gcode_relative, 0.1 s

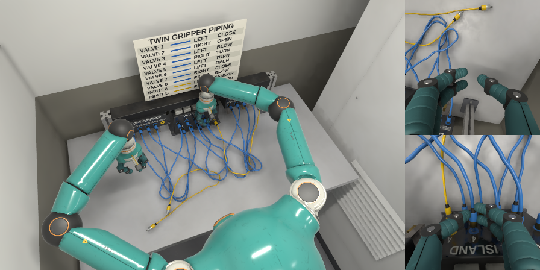R 618 -210 100, -2 0 -100, 21 98 0, 6, tips 0 -11 145, 12 10 146, -12 13 147. L 503 175 202, 1 0 -100, 0 100 0, 15, tips 0 17 146, 12 -16 146, -12 -15 147. Base. Camera -43 247 1128, 48 -32 -82, -53 -85 2

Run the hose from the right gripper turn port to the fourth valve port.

T1 G91 G1 X1.0 Y-0.2 Z0.1 A0.0 B0.0 C0.0 S0.0
T1 M100 (thumb) 0.0 1.5 -0.7
T1 M100 (index) 0.0 -1.5 -0.9
T1 M100 (middle) 0.0 -1.0 -0.8
